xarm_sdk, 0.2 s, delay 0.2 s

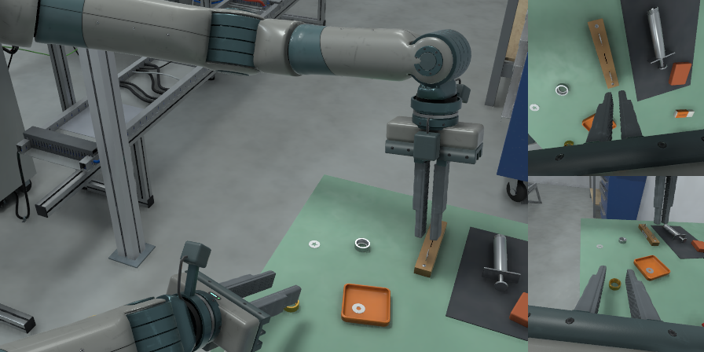R 597 305 57, 9 90 -43, 100 -10 -1, 35. L 732 512 83, 18 -22 -96, 98 9 16, 11. Camera 931 -216 691, -46 67 -58, 83 56 -1
right.set_servo_cartesian([596.7, 305.4, 56.7, -179.2, -64.6, 83.6])
right.set_gripper_position(230)
left.set_servo_cartesian([731.8, 511.5, 82.7, 170.6, 13.6, 92.9])
left.set_gripper_position(74)

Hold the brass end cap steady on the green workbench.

right.set_servo_cartesian([597.7, 306.2, 55.2, -179.6, -64.6, 83.8])
left.set_servo_cartesian([733.5, 518.7, 75.6, 176.9, 14.0, 99.2])
